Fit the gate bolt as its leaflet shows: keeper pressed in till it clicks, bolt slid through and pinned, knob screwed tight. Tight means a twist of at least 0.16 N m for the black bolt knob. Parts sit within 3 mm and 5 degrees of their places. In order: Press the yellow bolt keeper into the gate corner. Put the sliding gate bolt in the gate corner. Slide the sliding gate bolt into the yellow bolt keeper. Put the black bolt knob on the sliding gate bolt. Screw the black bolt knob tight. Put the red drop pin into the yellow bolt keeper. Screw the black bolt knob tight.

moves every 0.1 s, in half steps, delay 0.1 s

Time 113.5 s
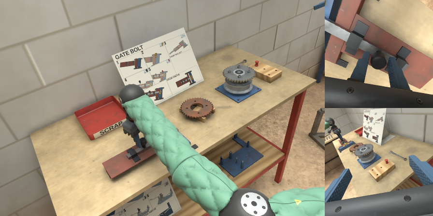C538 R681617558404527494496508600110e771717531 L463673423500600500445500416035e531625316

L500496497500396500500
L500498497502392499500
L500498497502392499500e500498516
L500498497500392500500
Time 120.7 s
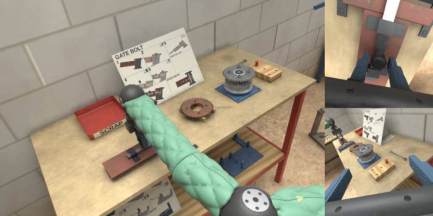C538 R681617558404527494496508600110e771717531 L463673423500600500563500422035e532623316

L500496497501390502500e500494516
L503496498501390502500
L503496498500388500500
L500500497502390499500
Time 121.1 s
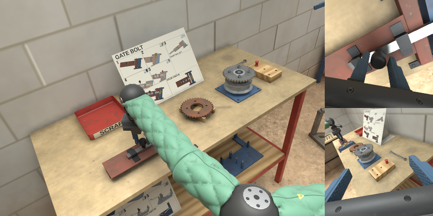C538 R681617558404527494496507600110e771717531 L463673423499600500600501495035e532621316

L500500497502390499500e499496518
L502498496500388500500
L500496497500388500500
L500496497500390500500
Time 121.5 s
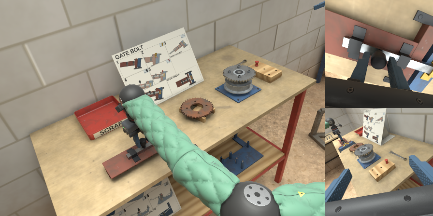C538 R681617558404527494496508600110e771717531 L463673423500600500572500570035e532620316

L500498497500388500500
L502498499500388500500e502492516
L502498499500388500500
L500496497500390500500
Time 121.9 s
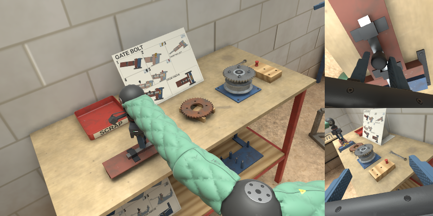C538 R681617558404527494496508600110e771717531 L463673423500600500495500600035e532618316

L500496497500392500465
L500496497500424500500
L500498497500466500500
hold
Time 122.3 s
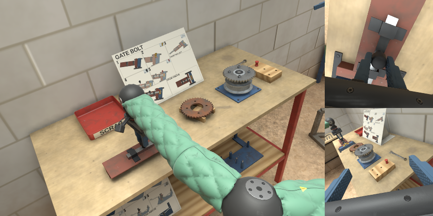C538 R681617558404527494496508600110e771717531 L463673423500600500436500577027e533617316

hold
L502498496500532500500
L502498496500578500500e498508514
L502498496500604500500
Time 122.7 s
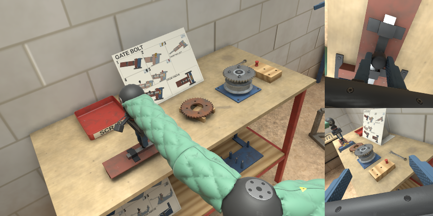C538 R681617558404527494496508600110e771717531 L463673423500600500450500586027e533617316

L500498497500610500500
L500498497500610500500
L500498497500608500500e498512514
L502498499500610500500
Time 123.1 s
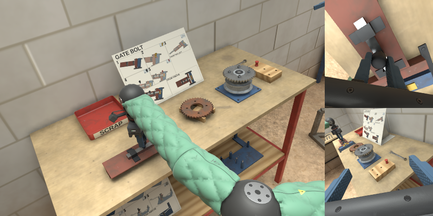C538 R681617558404527494496508600110e771717531 L463673423500600499529501596027e532619316

L502498499500610500500
L500498497500608500500
L500498497500612500500e498510514
L500498497500610500500
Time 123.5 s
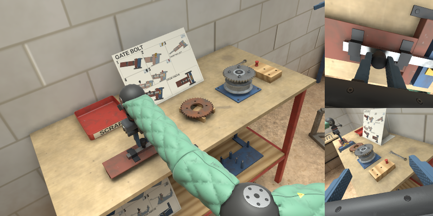C538 R681617558404527494496508600110e771717531 L463673423500600499594500534027e532621316

L502498499500610500500
L502498499502608499500
L500498497502608499500e498510514
L502498496500612500500
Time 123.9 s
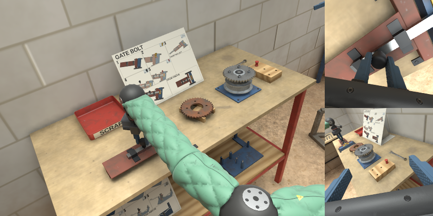C538 R681617558404527494496508600110e771717531 L463673423500600500593500464027e532622316

L502498496500612500500
L500498497500612500500
L500498497500610500500
L500498497500610500500e498510517
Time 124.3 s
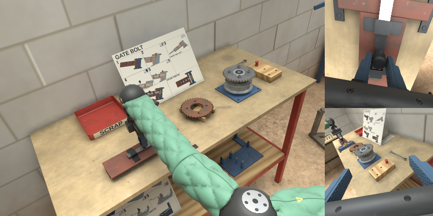C538 R681617558404527494496508600110e771717531 L463673423500600500536500407027e532624316

L502500496500610500500
L502500496500578500500
L502500496500534500500
hold
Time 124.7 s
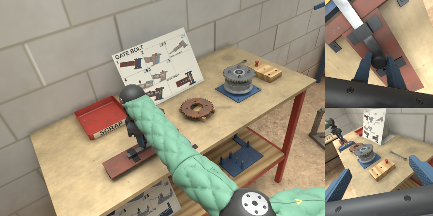C538 R682617558404527494496508600110e771717531 L463673423500600501473501404027e531625315

hold
L499500496500544500500
L499500496500580500500e498504520
L501500494500558500500
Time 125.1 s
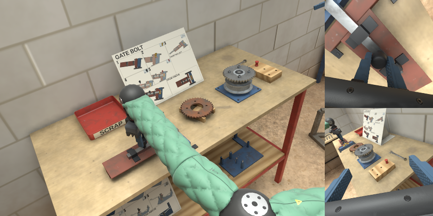C538 R681617558404527494496508600110e771717531 L463673423500600501452501412028e531625315

L501500494498524501500
hold
hold
L498500494
hold
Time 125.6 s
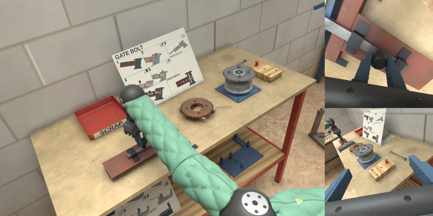C538 R681617558404527494496508600110e771717531 L463673423500600501437500422027e531625315

L498500494
L498500494
hold
hold
L499500496500500500519
